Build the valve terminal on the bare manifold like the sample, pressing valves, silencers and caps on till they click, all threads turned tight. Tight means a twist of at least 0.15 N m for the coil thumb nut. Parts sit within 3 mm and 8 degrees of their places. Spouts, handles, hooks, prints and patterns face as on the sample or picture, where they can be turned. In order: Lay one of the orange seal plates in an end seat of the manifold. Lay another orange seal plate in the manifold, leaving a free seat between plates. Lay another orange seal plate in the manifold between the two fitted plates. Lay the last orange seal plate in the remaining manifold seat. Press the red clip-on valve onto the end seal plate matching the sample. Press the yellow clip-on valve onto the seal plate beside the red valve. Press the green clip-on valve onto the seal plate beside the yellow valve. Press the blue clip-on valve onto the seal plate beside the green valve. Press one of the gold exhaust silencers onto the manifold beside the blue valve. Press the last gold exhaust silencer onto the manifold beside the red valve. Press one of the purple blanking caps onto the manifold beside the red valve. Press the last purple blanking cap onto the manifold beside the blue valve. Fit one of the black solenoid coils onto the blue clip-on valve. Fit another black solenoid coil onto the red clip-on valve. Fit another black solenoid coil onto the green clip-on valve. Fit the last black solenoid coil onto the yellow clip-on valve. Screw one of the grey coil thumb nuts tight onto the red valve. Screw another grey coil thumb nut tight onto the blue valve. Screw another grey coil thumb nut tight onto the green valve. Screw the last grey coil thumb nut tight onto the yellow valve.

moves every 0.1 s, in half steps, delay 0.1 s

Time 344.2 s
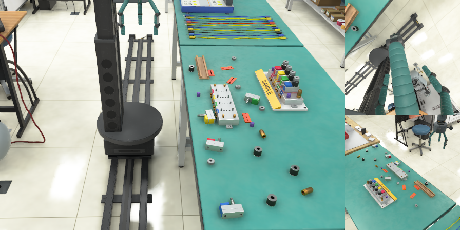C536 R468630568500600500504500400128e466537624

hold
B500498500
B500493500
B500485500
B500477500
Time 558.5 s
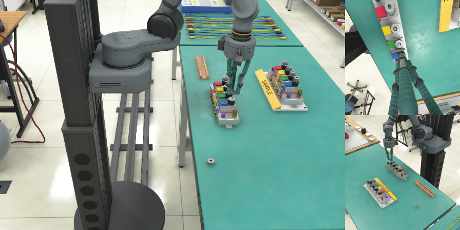C536 R556661511500600501585500553021e520541523

R500504500
hold
hold
R500506500498498501500
R502510501
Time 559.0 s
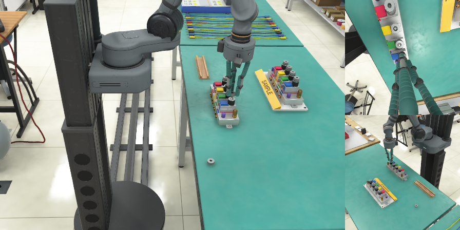C536 R556662511500600501585500553021e521542522

R502512501
R500508500
R500506500
hold
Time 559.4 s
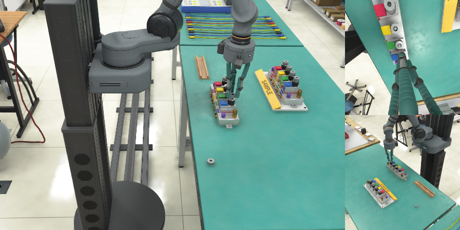C536 R556664511499600499585501553021e523542522

R501500502500502500500
hold
hold
R501500502500506500500
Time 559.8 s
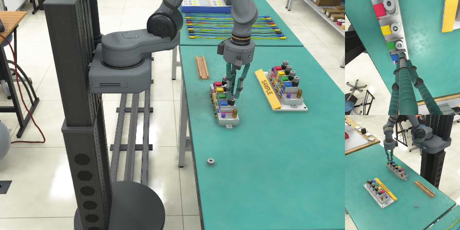C536 R556664511499600499585501553021e523543522

R501502502500542500500
R501502502500580500500
R501502502499598498500
R501504502499602498500
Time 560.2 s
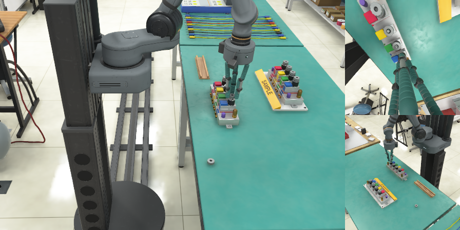C536 R556664511499600500597501526021e523543523

R501502502500602500500
R502502499500602500500
R500504500499602498500
R500502500498602499500
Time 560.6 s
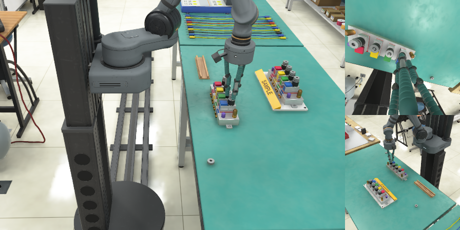C536 R556664511499600500588501453021e523544524

R500502500498602501500
R500502500500602500500
R500502500499600498500
R500502500498600499500
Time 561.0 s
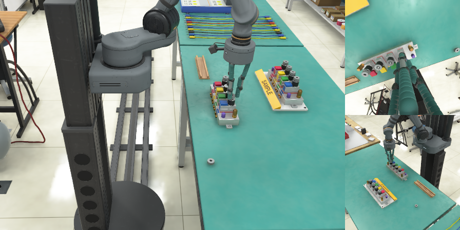C536 R556664511499600500531500405021e522544525

R500504500498600501500
R500504500500602500500
R500502500499602498500
R500502500498600499500
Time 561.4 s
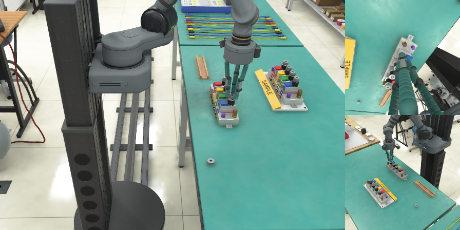C536 R556664511499600500458500409021e522545526

R500502500498600501500
R500502500500600500500
R500504500499602498500
R500502500498602499500
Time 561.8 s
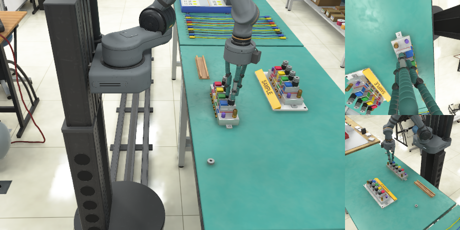C536 R556665511499600500407499462021e521546527

R500502500498600501500
R500504500500600500500
R498502501500602500500
R499502502498602501500
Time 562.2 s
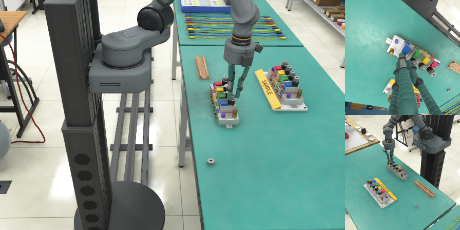C536 R556665511499600500407499536021e521547528

R499502502498600501500
R499502502500600500500
R501502502500602500500
R501502502498600501500
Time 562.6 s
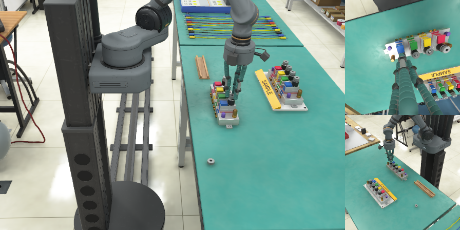C536 R556665511500600500457500590021e520548529

R501504502500600500500
R501504502500576500500
R501504502500534500500
R501504502500508500500
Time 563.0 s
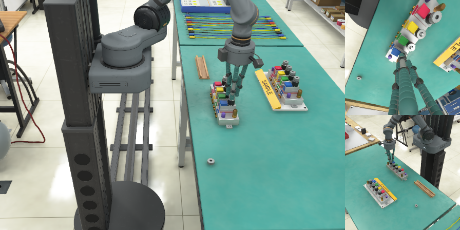C536 R556665511499600500524500597021e520548529

hold
R500500500
hold
hold
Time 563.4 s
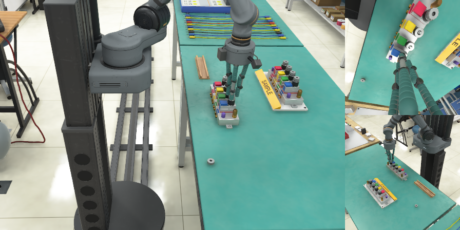C536 R556665511500600500527500596021e519548529

hold
hold
R500500500500500500510
R500500500500500500509
hold
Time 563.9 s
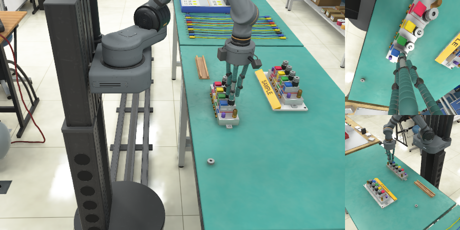C536 R556665511500600500527500596025e519548529

hold
R500502500498478501500
R501502502498434501500
R501502502500402500500
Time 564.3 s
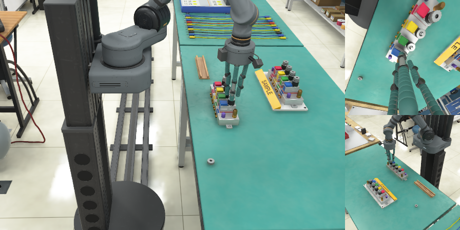C536 R556665511499600499515501599030e519548529

R500500500500392500500
R500500500500390500500
R501500502500388500500
R500500500500388500500
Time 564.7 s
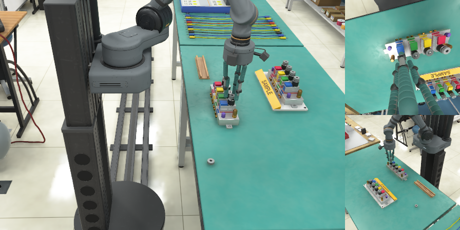C536 R556665511500600499438500579030e520547529

R500500500500390500500
R500500500500390500500
R500500500501388502500
R500500500501388502500
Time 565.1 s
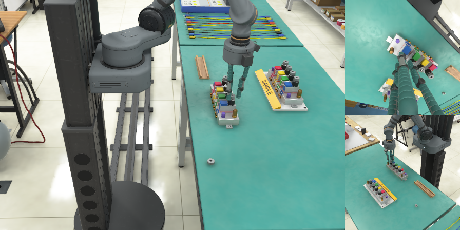C536 R556665511500600499400500508030e521546528

R500500500500390500500
R500500500500388500500
R498500501500388500500
R500502500500390500500
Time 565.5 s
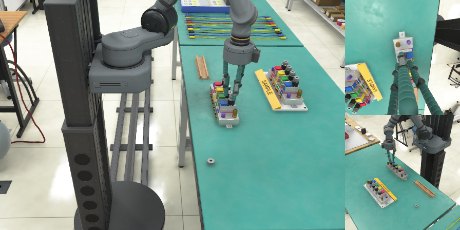C536 R556665511500600500428500431030e522545526

R500500500501390502500e503500497
R500500500501388502500
R500500500500388500500
R502500499500388500500
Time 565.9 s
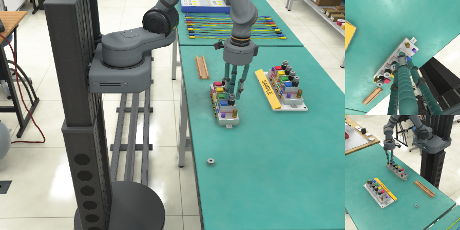C536 R556665511500600500502500400030e522544525

R500500500501390502500
R500500500501390502500
R500500500500388500500
R500500500500388500500
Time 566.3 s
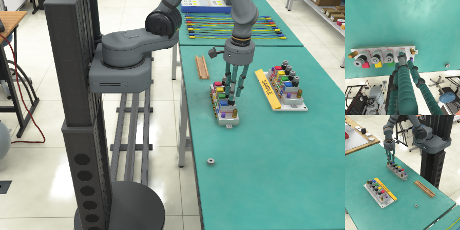C536 R556665511499600500575501434030e524543524

R498500501500390500500
R500500500500390500500
R500500500501390502500
R500500500501390502500
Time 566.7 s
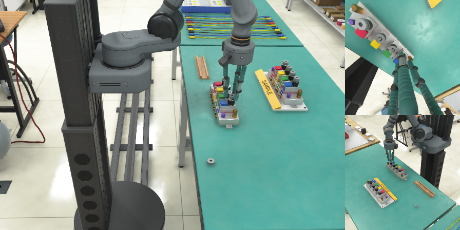C536 R556665511500600500599500511030e524542521

R500500500500388500500e500498494
R500500500500410500500
R500500500500454500500
hold
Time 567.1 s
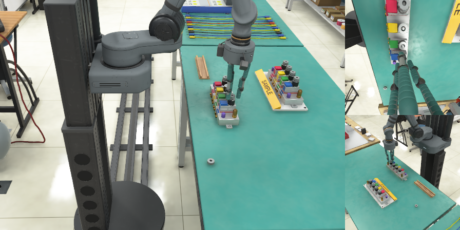C536 R556665511499600499568501573030e524542520

hold
R500500500500500500500
hold
hold
R500500500500500500487
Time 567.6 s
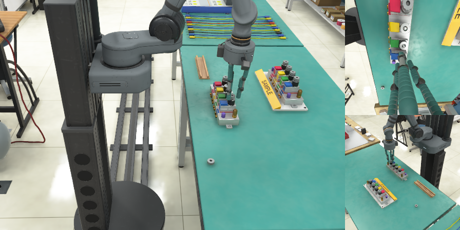C536 R556665511499600499567501575030e525542520

hold
hold
hold
hold
